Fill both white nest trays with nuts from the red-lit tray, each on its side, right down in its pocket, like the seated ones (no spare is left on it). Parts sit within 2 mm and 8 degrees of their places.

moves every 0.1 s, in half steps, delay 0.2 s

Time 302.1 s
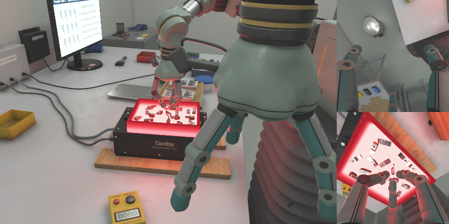C526 R500586439500600500599500511018t500483647i515508647m485509647e542506493 L521545304500600500504500600142t500582647i571459647m429459647e576507265

R502526502
R502518502
R502510502t500505500i496498500m504498500
Ri495497500m505497500
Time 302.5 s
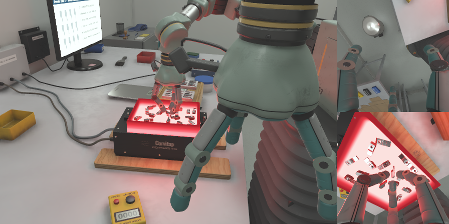C526 R501590439500600500599500511018t500483647i515508647m485509647e541508493 L521545304500600500504500600142t500582647i571459647m429459647e576507265

Rt500505500
Rt500505500i495497500m505497500
Rt500505500i495497500m505497500
Rt500505500i495497500m503498500
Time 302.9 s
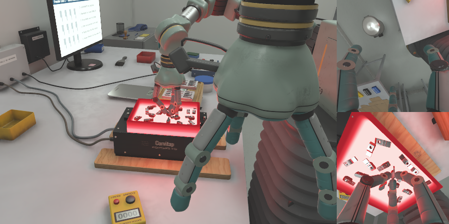C526 R501591439500600500599500511008t500488647i511506647m489506647e541509493 L521545304500600500505500600142t500582647i571459647m429459647e576507265

Rt500503498i496498497m504497497
Rt500504497i492496495m508496495
Rt500507496i490494494m511494494
Rt500508497i489493494
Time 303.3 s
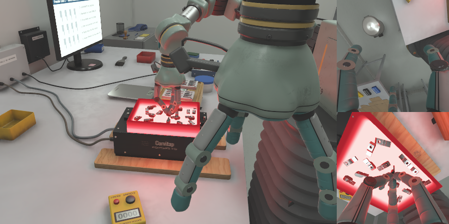C526 R501591439500600500599500511001t500492647i508505647m492504647e541509493 L521545304500600500504500600142t500582647i571459647m429459647e576507265

Rt500509496i488492493m511494494
Rt500510495i487492492m512493493
Rt500511494i486491491m513492492
Ri485491490m514492491
Rt500512494i484490490m515492491
R502494502
R502484502
R502472500
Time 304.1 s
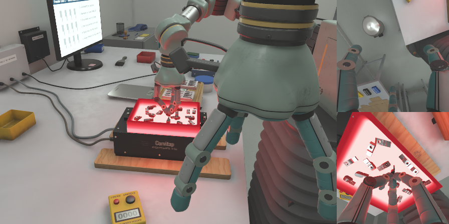C526 R501591439500600500599500511000t500492647i507505647m494504647e541509493 L521545304500600500504500600142t500582647i571459647m429459647e576507265

R504460501
R504462501
R504468501
R502478502
